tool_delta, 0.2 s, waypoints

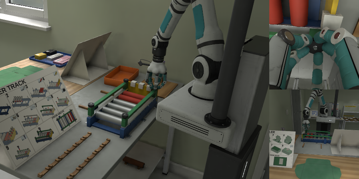R 159 637 1426, 0 100 -1, 96 0 27, 22, tips 0 -18 145, 17 -11 145, 18 10 145, -4 18 145, -15 -6 144. Base. Camera 756, 3 42 91, 100 -7 0

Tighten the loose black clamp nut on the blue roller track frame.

R502500498500500555496t500528480i465519468m465476467r513464470l535506471 B500500500
